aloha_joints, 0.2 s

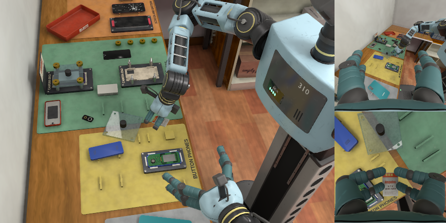R joints 35 72 -63 132 -135 87 22, 363 -300 80, 18 -23 -96, -79 -62 0, 13, tips 19 -15 107, 19 14 106, -19 19 109, -19 -19 109. L joints 44 38 -17 101 -64 83 -128, 468 98 406, -4 -96 -28, -99 0 13, 112, tips 19 66 131, 19 -66 131, -19 -66 131, -19 66 131. Torso joints 785. Base. Camera 745 418 1087, -33 -55 -76, -88 46 5
[0.764, 0.660, -0.293, 1.760, -1.117, 1.451, -2.232, 1.00, 0.019, 0.066, 0.131, 0.019, -0.066, 0.131, -0.019, -0.066, 0.131, -0.019, 0.066, 0.131, 0.612, 1.263, -1.097, 2.312, -2.355, 1.526, 0.381, 0.11, 0.019, -0.015, 0.107, 0.019, 0.014, 0.106, -0.019, 0.019, 0.109, -0.019, -0.019, 0.109, 0.785, 0.000, 0.000, 0.000]

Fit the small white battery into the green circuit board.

[0.763, 0.660, -0.292, 1.761, -1.116, 1.451, -2.233, 1.00, 0.019, 0.066, 0.131, 0.019, -0.066, 0.131, -0.019, -0.066, 0.131, -0.019, 0.066, 0.131, 0.648, 1.092, -1.152, 2.309, -2.472, 1.596, 0.254, 0.11, 0.019, -0.015, 0.107, 0.019, 0.014, 0.106, -0.019, 0.013, 0.106, -0.019, -0.014, 0.106, 0.785, 0.000, 0.000, 0.000]
